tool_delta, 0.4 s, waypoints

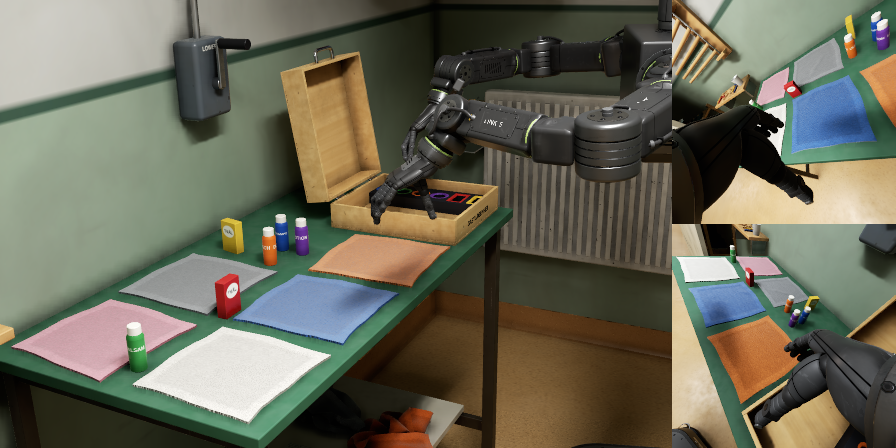R 193 502 1867, 18 91 -37, -98 18 -5, 81, tips 13 -10 103, 18 89 104, 3 90 105, -11 90 102, -24 88 86. L 103 500 1451, 0 100 0, 100 0 -2, 81, tips 13 10 103, 18 -89 104, 3 -90 105, -11 -90 102, -24 -88 86. Base. Camera 1532, -1 33 94, 100 4 0

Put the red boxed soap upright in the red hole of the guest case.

R663539557483454474500 L499500500500500500500t500500500r500500500 B500500500
